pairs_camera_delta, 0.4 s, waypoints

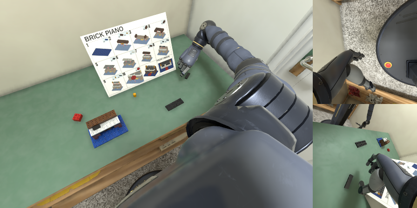R 155 -175 788, -18 43 89, -55 70 -45, 37, tips 15 11 113, 15 83 114, 6 43 74, -10 40 66, -21 39 59. L -184 745 685, 65 67 36, 69 -31 -65, 96, tips 15 12 123, 21 -106 124, 4 -106 125, -13 -107 122, -28 -104 102. Base. Head -43 58. Camera 1436, 0 -53 -85

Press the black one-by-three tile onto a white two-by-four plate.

R: position x=+24 y=-5 z=+32 rotation rx=+1.1 ry=-3.2 rz=-3.5 grip=-1 thumb thumb_x=+0 thumb_y=+0 thumb_z=+0 index index_x=-1 index_y=+0 index_z=+0 middle middle_x=+0 middle_y=+0 middle_z=+0 ring ring_x=+0 ring_y=+0 ring_z=+0 little little_x=+0 little_y=-1 little_z=+1 | L: position x=+0 y=-1 z=+0 rotation rx=-0.3 ry=+0.0 rz=+0.0 | base forward=+0 left=+0 turn_left=+0.0
